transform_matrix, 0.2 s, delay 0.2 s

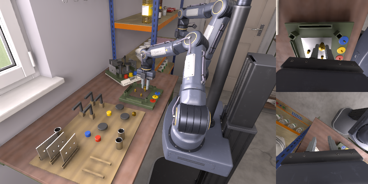R 190 -484 1114, 0 0 -100, -58 82 0, 40. L 350 -191 922, 0 5 -100, -98 20 1, 22. Base. Camera 112 712 1482, 26 -80 -54, -95 -31 2
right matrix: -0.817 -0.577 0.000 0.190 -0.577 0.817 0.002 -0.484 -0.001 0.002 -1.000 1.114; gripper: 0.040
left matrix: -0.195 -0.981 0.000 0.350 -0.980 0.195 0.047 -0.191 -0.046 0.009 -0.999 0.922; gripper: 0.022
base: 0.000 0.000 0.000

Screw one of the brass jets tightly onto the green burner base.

right matrix: -0.817 -0.577 -0.001 0.191 -0.577 0.817 0.003 -0.485 -0.001 0.003 -1.000 1.113
left matrix: -0.198 -0.980 -0.002 0.349 -0.980 0.197 0.036 -0.189 -0.035 0.009 -0.999 0.919; gripper: 0.000
base: 0.000 0.000 -0.001
